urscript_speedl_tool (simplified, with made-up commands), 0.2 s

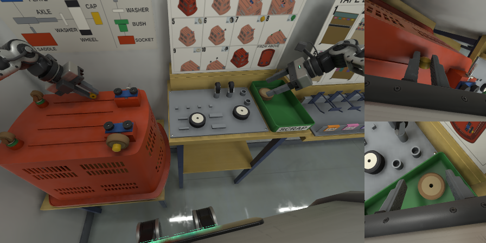R 346 392 469, -62 75 21, 31 0 95, 74. L -342 394 430, 39 88 27, 85 -46 25, 21. Base. Head -11 53. Camera 1234, 0 80 60, 100 0 0

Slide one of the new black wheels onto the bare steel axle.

right: speedl(in_tool([0.110, -0.152, 0.037, 0.33, 0.08, -0.36]), a=5)
right: rq_move(84)
left: speedl(in_tool([0.000, 0.000, 0.000, 0.00, 0.00, 0.00]), a=5)
left: rq_move(255)
set_base([0.000, 0.000, 0.00])
set_head([0.00, 0.00])
